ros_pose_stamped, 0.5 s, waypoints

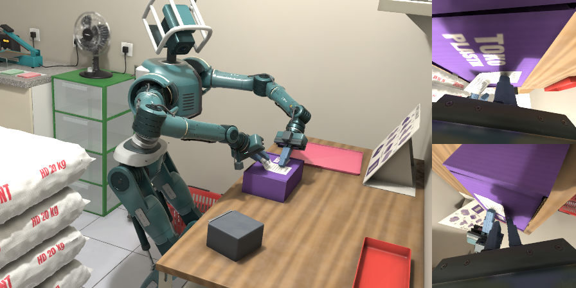R 458 -151 955, 53 65 -55, -78 12 -62, 15. L 523 -120 936, -13 -68 -72, 92 -36 17, 0. Base. Camera 690 -1715 1569, -24 91 -34, 96 28 8
right_pose: {position: {x: 0.4578, y: -0.1514, z: 0.9547}, orientation: {x: -0.664, y: 0.577, z: 0.014, w: 0.475}}
right_gripper: {position: 0.0154}
left_pose: {position: {x: 0.5232, y: -0.1202, z: 0.9357}, orientation: {x: 0.784, y: 0.498, z: -0.256, w: 0.269}}
left_gripper: {position: 0.0000}
base: {forward: 0.0000, left: 0.0000, turn_left: 0.000}

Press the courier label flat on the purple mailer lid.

right_pose: {position: {x: 0.4318, y: -0.1954, z: 0.9865}, orientation: {x: -0.664, y: 0.577, z: 0.015, w: 0.476}}
left_pose: {position: {x: 0.5231, y: -0.1202, z: 0.9330}, orientation: {x: 0.785, y: 0.498, z: -0.255, w: 0.267}}
left_gripper: {position: 0.0011}
base: {forward: 0.0000, left: 0.0001, turn_left: 0.000}
